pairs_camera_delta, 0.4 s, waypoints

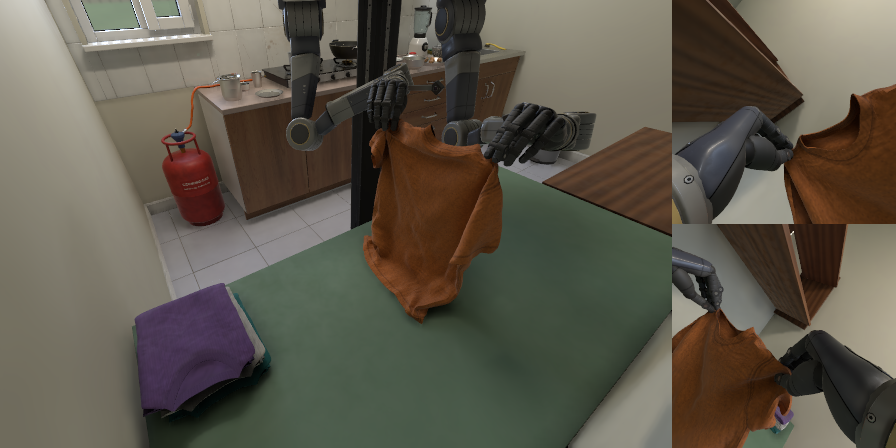R 118 -211 658, -20 95 -22, -18 -26 -95, 0, tips 15 40 124, 22 52 126, 3 50 125, -13 47 122, -28 49 109. L 256 -112 497, -73 67 -12, 38 55 74, 0, tips 14 -39 125, 20 -50 126, 4 -50 125, -13 -47 122, -28 -49 109. Base. Camera 1354, -2 -79 -61

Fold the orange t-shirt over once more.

R: position x=+29 y=+16 z=+35 rotation rx=+4.3 ry=-0.5 rz=-1.8 thumb thumb_x=+3 thumb_y=+23 thumb_z=-10 index index_x=-2 index_y=-13 index_z=-6 middle middle_x=+1 middle_y=-5 middle_z=-3 ring ring_x=+0 ring_y=+1 ring_z=+0 little little_x=+0 little_y=+0 little_z=+0 | L: position x=+31 y=+16 z=+35 rotation rx=+2.4 ry=+2.4 rz=-3.3 thumb thumb_x=+4 thumb_y=-25 thumb_z=-10 index index_x=+0 index_y=+15 index_z=-6 middle middle_x=+0 middle_y=+6 middle_z=-3 ring ring_x=+0 ring_y=-1 ring_z=+0 little little_x=+0 little_y=+0 little_z=+0 | base forward=+0 left=+0 turn_left=+0.0
